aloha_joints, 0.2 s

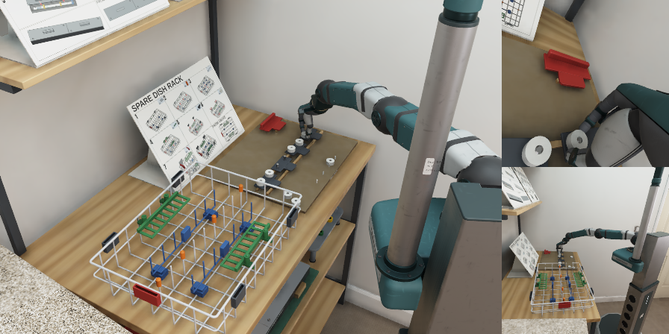R joints -23 89 24 32 2, 781 325 43, -3 1 -100, 93 37 -3, 15, tips 15 25 124, 15 66 125, 7 45 63. Torso joints 751. Base. Camera -762 406 998, 81 6 -58, 7 -100 0
[-0.403, 1.547, 0.418, 0.558, 0.034, 0.16, 0.015, 0.025, 0.124, 0.015, 0.066, 0.125, 0.007, 0.045, 0.063, 0.751, 0.000, 0.000, 0.000]

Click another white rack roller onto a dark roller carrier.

[-0.403, 1.547, 0.418, 0.558, 0.034, 0.21, 0.015, 0.022, 0.124, 0.015, 0.070, 0.125, 0.007, 0.045, 0.064, 0.751, 0.000, 0.000, 0.000]
